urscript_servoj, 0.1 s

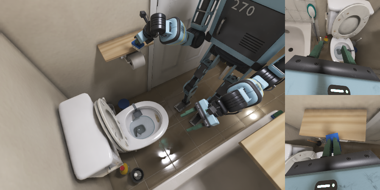R joints 25 -10 8 112 125 107 51, 402 -384 965, 7 -64 -76, -99 -11 0, 7. L joints 15 -6 -7 101 12 -63 159, 521 112 880, 69 -33 -64, -43 -90 0, 60. Torso joints 518. Base. Camera 806 150 1505, -31 -39 -87, -77 64 -1
servoj([0.4436, -0.1797, 0.1311, 1.9577, 2.1804, 1.8753, 0.8857]) # right
rq_move(239) # right
servoj([0.2674, -0.0995, -0.1233, 1.7713, 0.2067, -1.0913, 2.7765]) # left
rq_move(116) # left
set_torso([0.518])
set_base([0.000, 0.000, 0.0000])

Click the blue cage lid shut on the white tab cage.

servoj([0.4224, -0.1546, 0.0640, 1.9287, 2.3249, 1.7622, 0.7973]) # right
rq_move(255) # right
servoj([0.2663, -0.0993, -0.1232, 1.7705, 0.2073, -1.0905, 2.7762]) # left
